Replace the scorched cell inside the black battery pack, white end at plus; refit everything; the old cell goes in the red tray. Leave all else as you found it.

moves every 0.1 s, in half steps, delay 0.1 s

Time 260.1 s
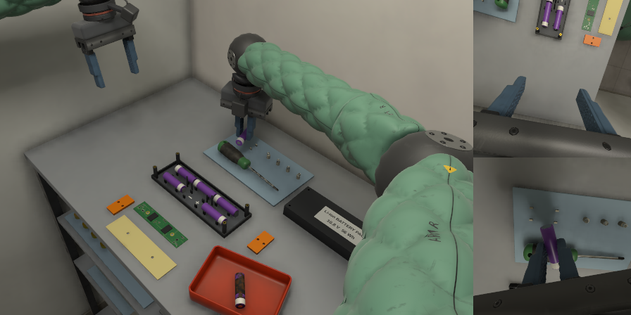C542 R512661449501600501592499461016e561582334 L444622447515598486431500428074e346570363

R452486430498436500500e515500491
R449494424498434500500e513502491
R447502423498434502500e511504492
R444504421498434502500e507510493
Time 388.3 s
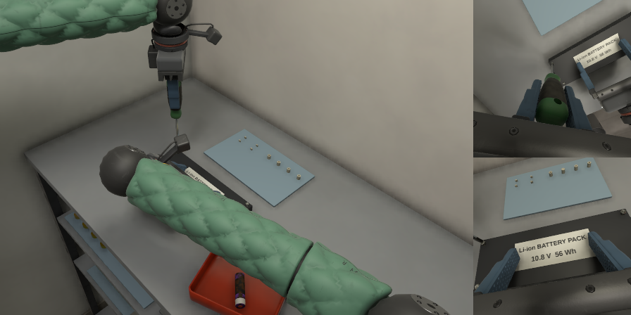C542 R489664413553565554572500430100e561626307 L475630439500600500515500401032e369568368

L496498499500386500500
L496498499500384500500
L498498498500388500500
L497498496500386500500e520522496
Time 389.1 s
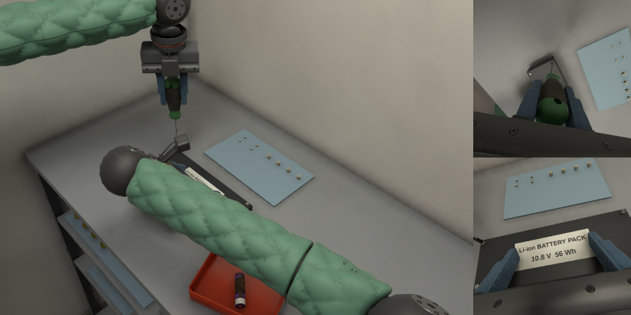C542 R489664413553565554572500430100e561626307 L474630439500600500598500520032e370576366

L499500494500384500500e519524494
L499498494502386500500
L499498494502386500500
L499504496500396500500e521524494
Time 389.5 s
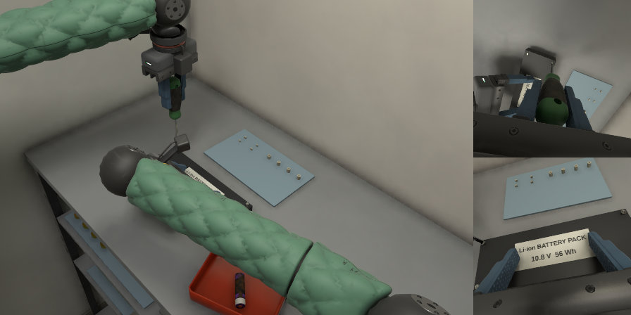C542 R489664413553565554572500430100e561626307 L474630438500600500552500586032e370580365

L500508498500418500500
L500508498500492498500
L498508498500568500500
L498508500500610500500e509482506
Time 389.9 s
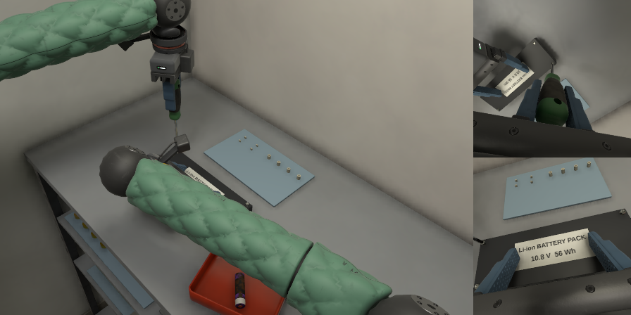C542 R489664413553565554572500430100e561626307 L474631438500600500523500597032e371584364

L498508502498616500500e512476508
L498508502498620500500e511480506
L500508500500620500500e511482506
L500508500500616500500e511486504
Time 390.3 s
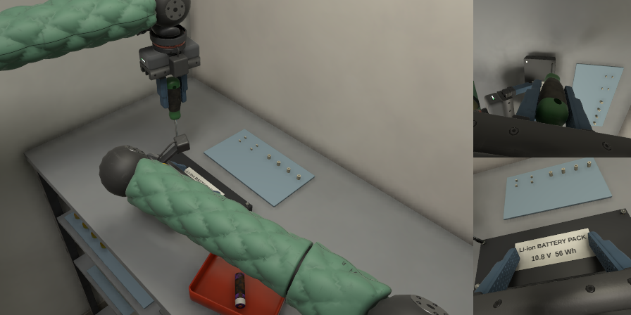C542 R489664413553565554572500430100e561626308 L474631439500600500587500550032e371579365

L502508500500612500500e515490503
L502508500500614500500e518502501
L502508500500614500500
L502508498500618498500
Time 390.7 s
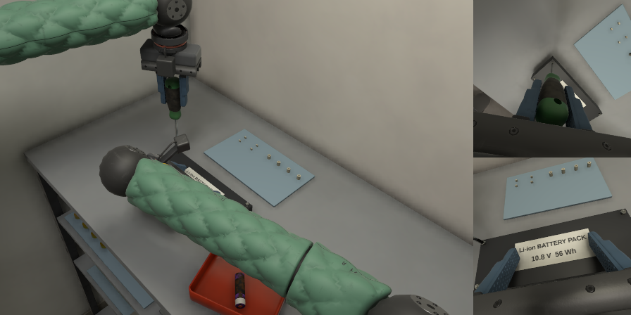C542 R489664413553565554572500430100e561626308 L474631439499600500596501473032e371576366

L502508498500620498500
L502508498500618498500e511490502
L502508498500620498500e513488504
L501508496500622498500e511492502
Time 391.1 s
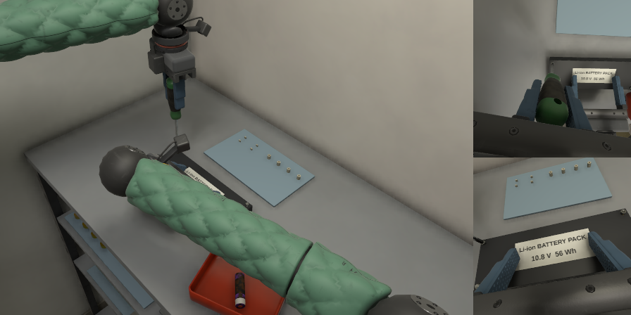C542 R489664413553565554572500430100e561626308 L475631439500600500545500411032e371573367

L501508496502618500500e511494502
L501508496500620500500e513492502
L501508496500620500500e513494502
L501508494500620498500e513498502
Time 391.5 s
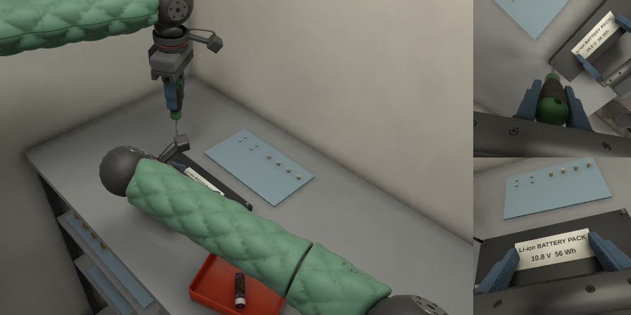C542 R489664413553565554572500430100e561626308 L475631439499600500465499406032e370570368

L499508494500622498500e508496500
L499508494500620498500e508496500
L499508496500618498500e513498502
L499508496500618500500e515500501
